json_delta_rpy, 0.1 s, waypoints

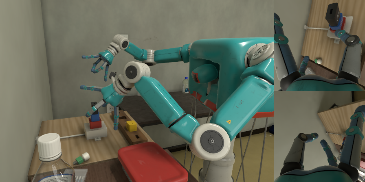R 631 -198 238, 66 30 -69, -52 85 -13, 12, tips 0 -13 123, 92 0 112, 0 13 123, -94 0 111. L 581 147 145, 66 -32 -68, -43 -90 2, 92, tips 0 55 124, 96 0 109, 0 -51 123, -96 0 108. Base. Camera 495 812 383, -9 -96 -25, -100 9 1

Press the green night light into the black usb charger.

{"right": {"position": {"x": 0.2, "y": -3.2, "z": -1.2}, "rotation": {"roll": 0.0, "pitch": 0.1, "yaw": -0.4}, "thumb": {"thumb_x": 0.0, "thumb_y": -0.1, "thumb_z": 0.0}, "index": {"index_x": 3.9, "index_y": 0.0, "index_z": -3.9}, "middle": {"middle_x": 0.0, "middle_y": -0.5, "middle_z": 0.1}, "ring": {"ring_x": -2.0, "ring_y": 0.0, "ring_z": -1.5}}, "left": {"position": {"x": 10.8, "y": 30.4, "z": -17.6}, "rotation": {"roll": -0.8, "pitch": 12.7, "yaw": 11.2}, "grip": 0.51, "thumb": {"thumb_x": 0.0, "thumb_y": -11.3, "thumb_z": 0.0}, "index": {"index_x": 0.4, "index_y": 0.0, "index_z": -0.5}, "middle": {"middle_x": 0.0, "middle_y": 18.3, "middle_z": 0.0}, "ring": {"ring_x": 0.2, "ring_y": 0.0, "ring_z": 0.2}}, "base": {"forward": 0.5, "left": -0.1, "turn_left": 0.1}}
